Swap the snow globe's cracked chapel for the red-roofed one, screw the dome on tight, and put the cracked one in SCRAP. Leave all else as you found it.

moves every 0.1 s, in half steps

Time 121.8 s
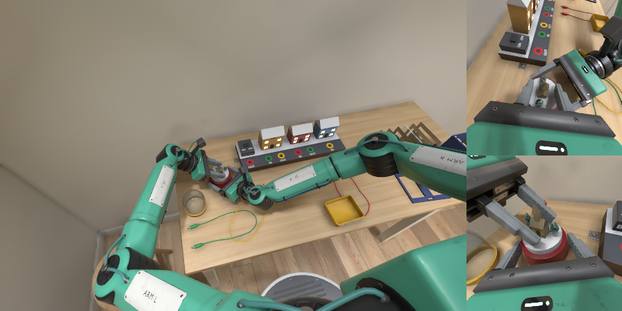C554 R482699372432538563568500574095e599628344 L489691370574565518524500403044e445635270

hold
L502498499500500500467
hold
hold
hold
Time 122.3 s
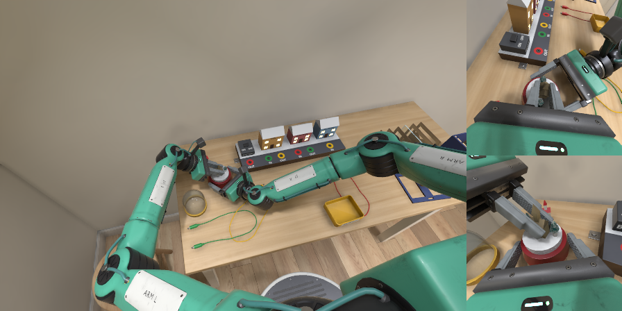C554 R482699372432538563568500574095e599628344 L489691370574565518524500403019e445635270

hold
hold
L502482499501500502492
L502454499
L494426506500496500500
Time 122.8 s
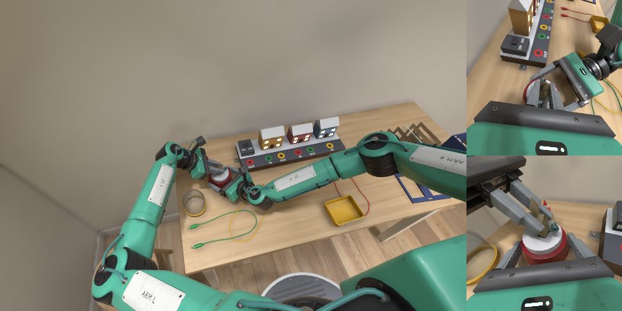C554 R482699372432538563568500574095e599628344 L489688371573566518524500403019e444633269

L483410515500492500500
L465420531500484500500
L442446550500474500500
L429484563501468497500
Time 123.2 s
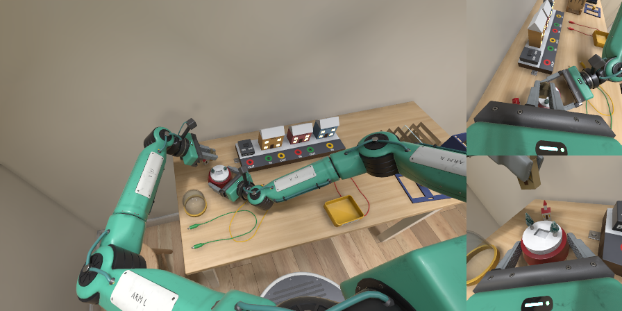C554 R482699372432538563568500574095e599628344 L481673377571566526535500406019e440627270

L425514568502466499500
L424534567500464500500
L426542563501464502500
L433550559501468502500
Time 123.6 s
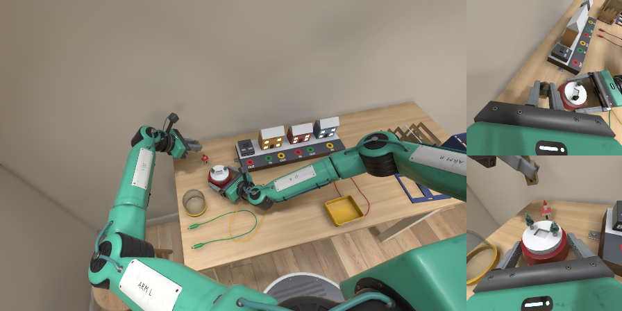C554 R482699372432538563568500574095e599628344 L465678392563565543557500418019e444628277

L440562552501472502500
L455572538500478500500
L473578524501486502500
L489572512499492503500
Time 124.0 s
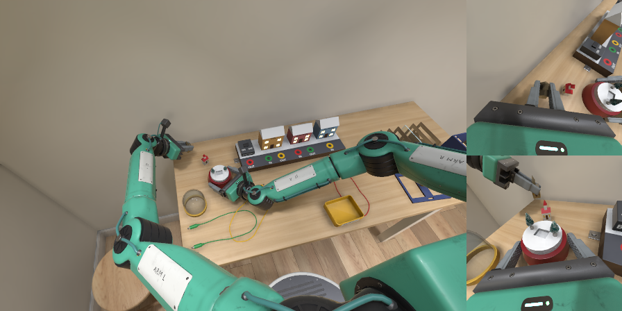C554 R482699372432538563568500574095e599628344 L454693401556565552569500427019e452631286

L497556502
L501534497
hold
L505500497
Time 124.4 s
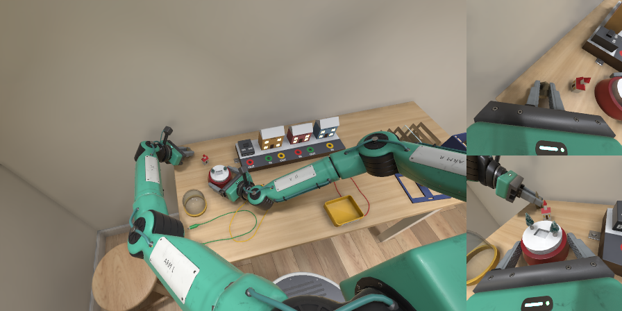C554 R482699372432538563568500574095e599628344 L453701401554565553570500429019e456633290

hold
hold
hold
L502498499500500500525
hold
